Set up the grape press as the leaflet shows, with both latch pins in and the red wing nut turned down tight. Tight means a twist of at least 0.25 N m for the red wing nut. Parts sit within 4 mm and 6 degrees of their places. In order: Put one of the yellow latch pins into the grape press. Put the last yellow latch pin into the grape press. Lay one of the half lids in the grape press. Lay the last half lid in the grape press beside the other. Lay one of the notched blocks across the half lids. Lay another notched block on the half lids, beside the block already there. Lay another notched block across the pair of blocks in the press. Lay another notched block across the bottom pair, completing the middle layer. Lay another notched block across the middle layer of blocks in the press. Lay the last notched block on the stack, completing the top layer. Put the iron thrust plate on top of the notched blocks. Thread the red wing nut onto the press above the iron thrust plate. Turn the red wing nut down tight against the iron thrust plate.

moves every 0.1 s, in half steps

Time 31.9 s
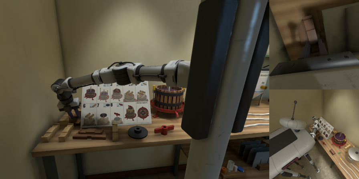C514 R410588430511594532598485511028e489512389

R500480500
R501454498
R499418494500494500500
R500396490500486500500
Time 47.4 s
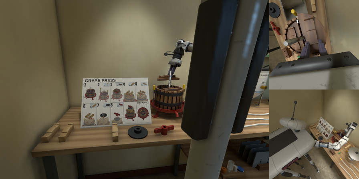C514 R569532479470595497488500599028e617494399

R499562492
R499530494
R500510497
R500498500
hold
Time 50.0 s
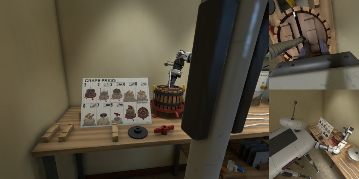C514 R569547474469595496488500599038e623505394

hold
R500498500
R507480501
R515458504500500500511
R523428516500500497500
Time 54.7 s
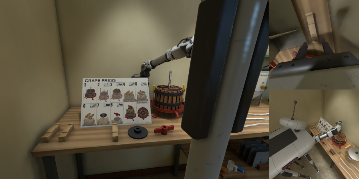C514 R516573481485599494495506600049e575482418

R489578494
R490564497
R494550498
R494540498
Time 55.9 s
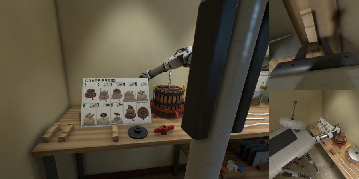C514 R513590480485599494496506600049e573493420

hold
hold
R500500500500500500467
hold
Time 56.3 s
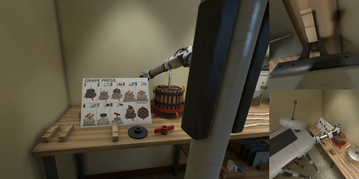C514 R513590480485599494496506600028e573493420

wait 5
R500478500
R502452501
R510418503
R519396502
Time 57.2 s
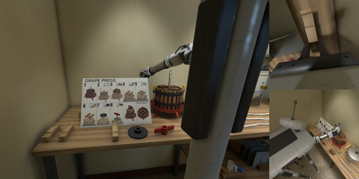C514 R514582480485599494496505600027e574488419

R528376507e536446480
R531370506
R534368509e534460479
R532368508e527460478
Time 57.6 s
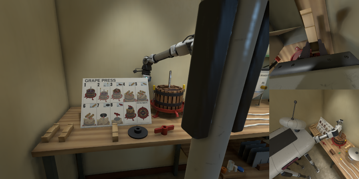C514 R520556482485599494496505600027e581477415

R534368509e525472481
R534366509e523486487
R535370507e516494492
R535370507e505484491
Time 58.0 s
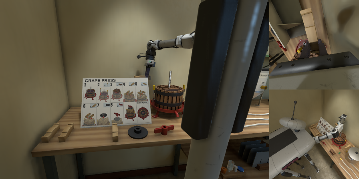C514 R527529483485599494496505600027e586473412

R540372504500508500500e501466486
R551378497501518498500e510456477
R572398483501540498500e546466465
R593426469503562500500e585490457
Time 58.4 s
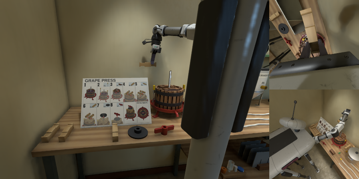C514 R537505482485599497509505599027e589466407

R605462458503580500500e611506443
R608490450503588500500e616516436
R606514446501592498500e609512426
R604526445501594498500e601520424
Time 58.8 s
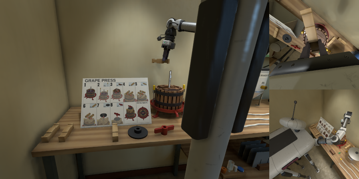C514 R556501474486599507556502583027e612467394

R602538445501594498500e587518421
R594550445501590498500e577524425
R572574450500576500500e563536440
R544598461500558500500e548544459
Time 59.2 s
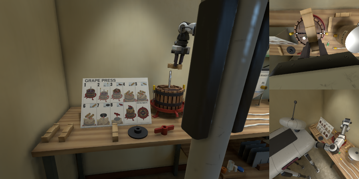C514 R576509463494599515594500533027e628473379

R510616475498534499500e529544482
R486614486498516499500e516542500
R479592494
R485562496
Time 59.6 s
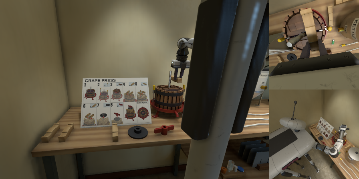C514 R577533458498599515599500512027e632481378

R491530498
hold
hold
hold
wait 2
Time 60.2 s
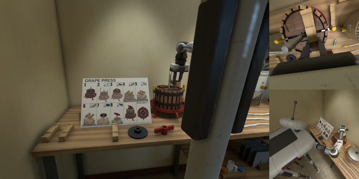C514 R575537458498599515599500512027e632483378

hold
R501504498501498498500
R502510497501498496500
R502514497
R501514498
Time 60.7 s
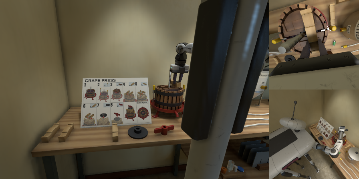C514 R576539457500599515599498513027e632483378

R500516500
R500518500
R500518500
R500516500
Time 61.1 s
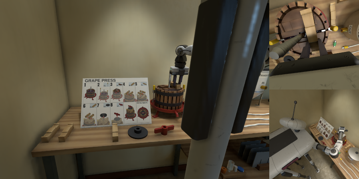C514 R576542457500599515599498513027e633485378

R500510500
hold
hold
R500502500500500500511
hold
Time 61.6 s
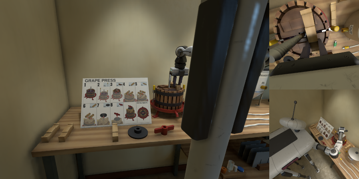C514 R576543457500599515599498513027e633485379

hold
hold
hold
hold
R501488498
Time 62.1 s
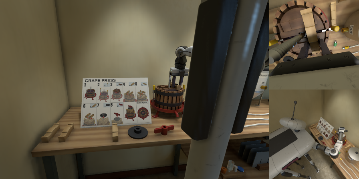C514 R576543457500599515599498513038e633485379

R501470496
R491456488501500498511
R475454480
R447462471502500501500
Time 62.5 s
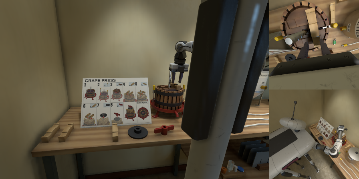C514 R573535455500599516599498513039e632481378

R417470460502500501500
R394476447502500501500
R382480443503500500500
R379490440503500502500
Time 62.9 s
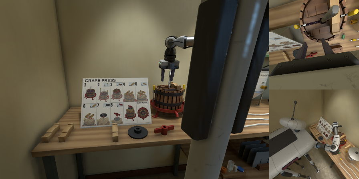C514 R551531444500598518599498513049e627475382

R378500442503500502500e454496555
R379510443503500502500e448520569
R378520445e433516575
R381532444503502502500e423502569
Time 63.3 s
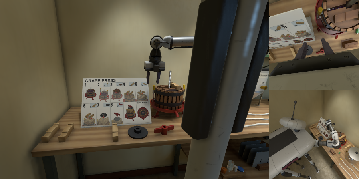C514 R527533433499598520599498512049e616476395

R382542446e412496566
R386548448504500501500e404498564
R387552449e395504562
R387552449503500502500
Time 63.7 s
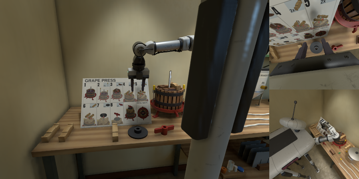C514 R504543423499597523599498512049e597475408

R386550448
R386548448503502502500
R383546449
R382546450504500501500
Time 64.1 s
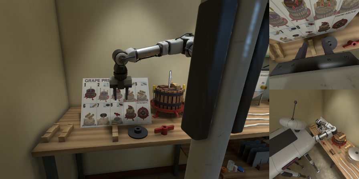C514 R483552414499597524599499511049e571478417

R382544450
R383542449503500502500
R382540450503500502500
R383540449503500502500
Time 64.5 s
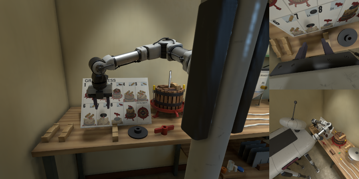C514 R457561403498596527599499511049e543483418

R382540450503500502500
R382540450503500502500
R382540450504500501500
R385540453504500501500
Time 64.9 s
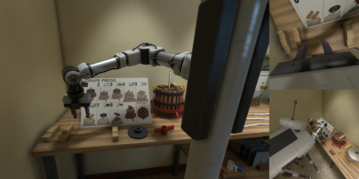C514 R433570392498596529599499510049e517490411

R389540453
R406532461503500502500
R431524471
R458512485
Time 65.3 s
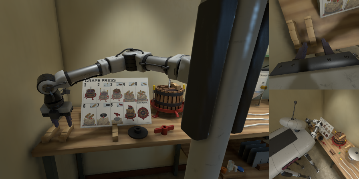C514 R417576385498595531599499510049e499497400

R482504494
R496500499
hold
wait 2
R499516507
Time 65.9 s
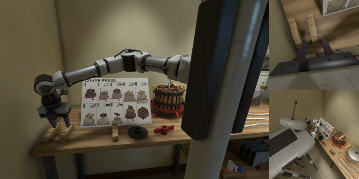C514 R414576385497595531599500510049e497498398

R499534514499502502500
R501550518
R500552520
R498546516
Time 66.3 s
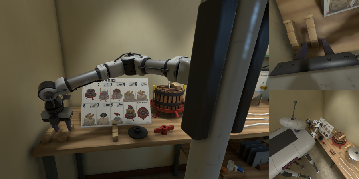C514 R414584388497595531600500509049e498503399

R497538513
R499522507
hold
hold
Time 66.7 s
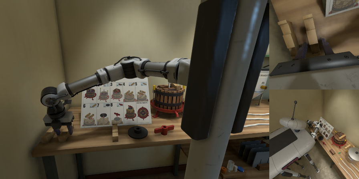C514 R414590390497595531600500509049e497506398

R500500500500500500460
R500500500500500500460
R500500500500500500460
R500498500500500500460
R500500500500500500472
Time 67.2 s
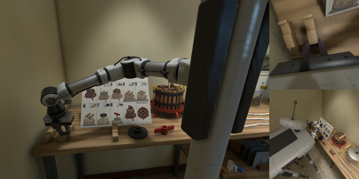C514 R414590390497595531600500509028e497506398

hold
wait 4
R500478500
R504456498
R521440493
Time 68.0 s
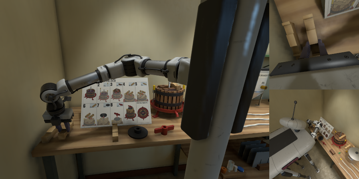C514 R415584389497595531600500509027e498503399

R545438485
R573432476
R593426472
R604424468
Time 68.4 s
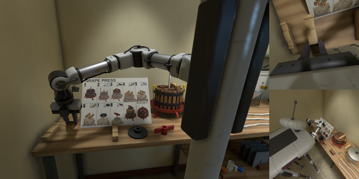C514 R427572385496595531600501510027e507493406

R609424468
R612426474
R614428485
R618434502
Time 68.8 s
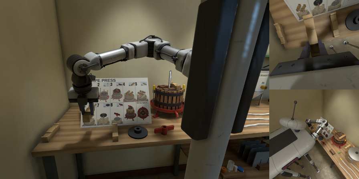C514 R452555380496595531600501510027e524482412

R620440518501498498500e614460526
R621450534
R620458548
R617466561
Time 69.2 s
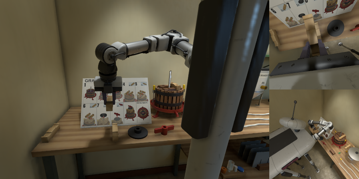C514 R476546387496595531599501511027e549474416

R614470572
R612474575
R612474575
R611474572e654516456
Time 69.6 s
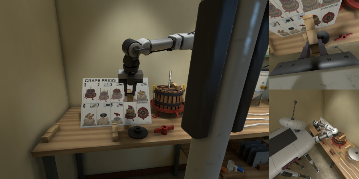C514 R498540402496595531599501511027e582473413

R611474572
R610474574
R612472575501500498500
R612472575
